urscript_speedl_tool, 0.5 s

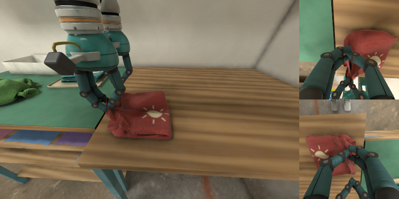R -104 153 198, 0 100 0, -100 0 4, 0, tips 0 -6 146, 12 6 148, -12 1 145. L -101 152 320, 0 100 0, 100 0 -4, 0, tips 0 2 145, 12 -3 146, -12 -1 146. Base. Head 6 36. Camera 255, 0 58 81, 100 0 0

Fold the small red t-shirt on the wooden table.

speedl(in_tool([-0.001, -0.001, -0.001, 0.00, 0.00, 0.00]), a=5) # right
rq_move(255) # right
set_thumb([0.000, 0.000, 0.000]) # right
set_index([0.000, 0.000, 0.000]) # right
set_middle([0.000, 0.000, 0.000]) # right
speedl(in_tool([0.000, 0.001, -0.001, 0.00, 0.00, 0.00]), a=5) # left
rq_move(255) # left
set_thumb([0.000, 0.000, -0.004]) # left
set_index([0.000, 0.000, 0.000]) # left
set_middle([0.000, 0.000, 0.000]) # left
set_base([0.000, 0.000, 0.000])
set_head([0.00, 0.00])
